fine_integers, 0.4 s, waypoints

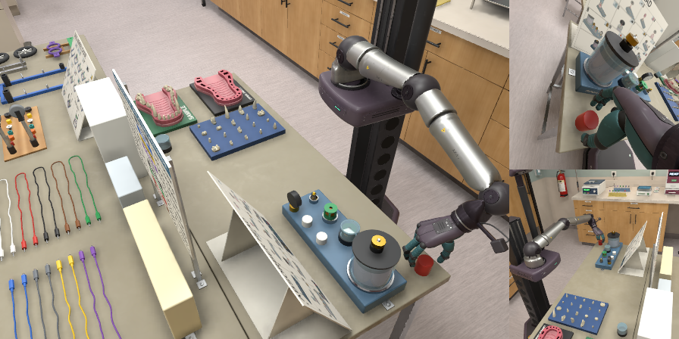R 210 667 48, 0 0 -100, 94 -34 0, 58, tips 15 10 124, 24 83 126, 6 82 125, -10 40 66, -21 39 60. Base. Camera 793 1080 923, -23 -70 -67, -94 35 -5
21026,66659,4792,-25712,-18006,44,5756,1483,992,12450,2406,8280,12554,622,8216,12547,-965,3982,6596,-2107,3883,5978,0,0,0

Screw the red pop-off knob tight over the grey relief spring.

21061,66646,4086,-25707,-17997,33,4392,1486,1631,12449,2405,7475,12555,620,7403,12549,-970,3977,6583,-2081,3877,5985,14,7,-6
